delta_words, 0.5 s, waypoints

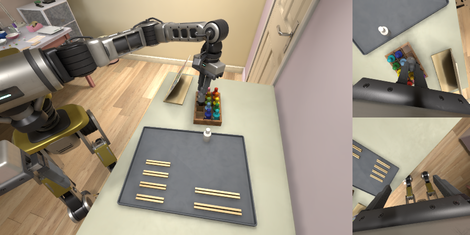R -268 293 69, 0 100 0, -79 0 -62, 110. L 89 408 503, -12 99 -9, -63 -1 78, 15. Base. Camera 560, -3 75 66, 100 4 0

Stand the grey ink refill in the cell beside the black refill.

R left 1 L left 3 down 30 near 1 cw 1 close 15 B500500500
